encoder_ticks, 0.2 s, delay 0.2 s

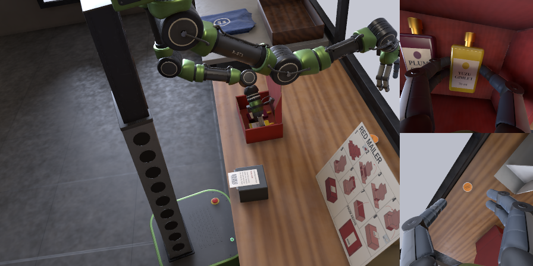R joints 4 47 53 16 -62 142, 806 -259 321, 8 -14 -99, -88 -48 0, 73, tips 0 -46 145, 12 45 147, -12 45 147. L joints -19 -4 79 42 -66 82, 416 40 25, 14 -2 -99, -15 -99 0, 51, tips 0 32 145, 12 -35 147, -12 -36 146. Torso joints 787. Base. Camera -92 -1211 1235, 13 73 -67, 94 -30 -15
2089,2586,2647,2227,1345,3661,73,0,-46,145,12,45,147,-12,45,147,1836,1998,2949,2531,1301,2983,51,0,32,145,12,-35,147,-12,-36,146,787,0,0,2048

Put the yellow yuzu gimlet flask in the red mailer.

2089,2586,2646,2227,1345,3661,74,0,-46,145,12,45,147,-12,45,147,1836,1999,2943,2533,1306,2978,56,0,36,146,12,-39,147,-12,-39,147,787,0,0,2048
